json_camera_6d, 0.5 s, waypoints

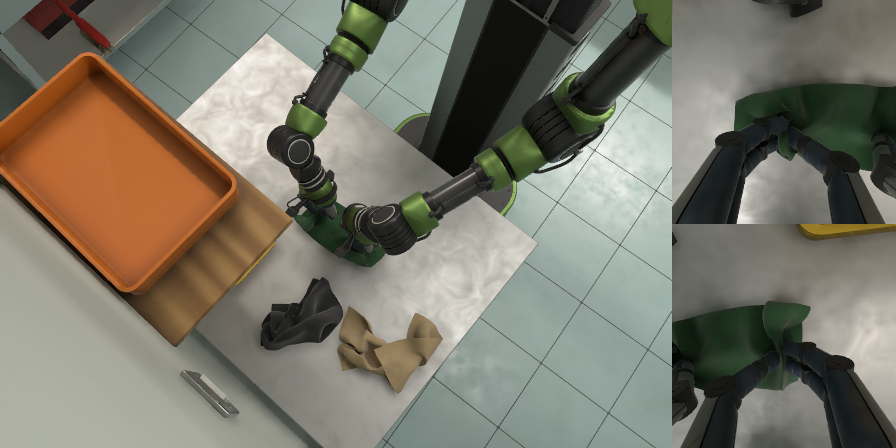R -41 -38 1353, -2 31 95, -75 -63 19, 2, tips 0 -12 146, 12 6 147, -12 7 147. L 51 37 1331, -1 32 95, -75 -63 20, 0, tips 0 8 145, 12 -5 146, -12 -6 147. Base. Camera 2141, 0 -28 -96
{"right": {"position": [-0.041, -0.038, 1.353], "rotation": [-0.659, 0.711, -0.244, -0.752, -0.633, 0.186], "gripper": 0.002, "thumb": [0.000, -0.012, 0.146], "index": [0.012, 0.006, 0.147], "middle": [-0.012, 0.007, 0.147]}, "left": {"position": [0.051, 0.037, 1.331], "rotation": [-0.658, 0.713, -0.245, -0.753, -0.626, 0.202], "gripper": 0.000, "thumb": [0.000, 0.008, 0.145], "index": [0.012, -0.005, 0.146], "middle": [-0.012, -0.006, 0.147]}, "base": [0.000, 0.000, 0.000]}

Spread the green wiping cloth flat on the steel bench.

{"right": {"position": [-0.043, -0.032, 1.367], "rotation": [-0.659, 0.722, -0.211, -0.752, -0.636, 0.172], "gripper": 0.000, "thumb": [0.000, 0.014, 0.131], "index": [0.012, -0.013, 0.136], "middle": [-0.012, -0.013, 0.137]}, "left": {"position": [0.048, 0.044, 1.344], "rotation": [-0.659, 0.722, -0.212, -0.751, -0.615, 0.240], "gripper": 0.000, "thumb": [0.000, -0.017, 0.131], "index": [0.012, 0.014, 0.136], "middle": [-0.012, 0.015, 0.136]}, "base": [0.000, 0.000, 0.000]}
